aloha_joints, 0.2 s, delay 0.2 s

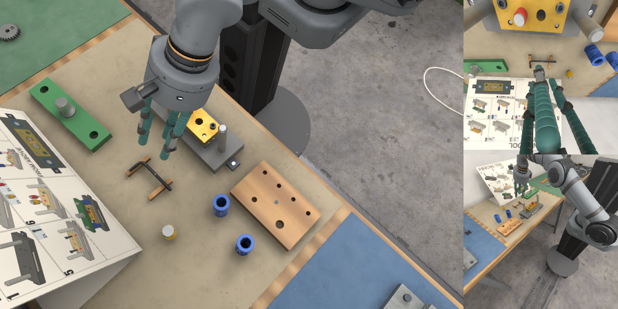R joints -21 121 55 33 -24 82 103, 100 -535 1001, -7 -38 -92, 71 63 -31, 39. Torso joints 717. Base. Camera 360 -645 1564, -24 31 -92, 71 70 5
[-0.372, 2.117, 0.958, 0.583, -0.412, 1.426, 1.790, 0.31, 0.717, 0.000, 0.000, 0.000]

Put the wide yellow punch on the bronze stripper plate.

[-0.366, 2.114, 0.959, 0.582, -0.413, 1.427, 1.788, 0.31, 0.717, 0.095, -0.002, 0.000]
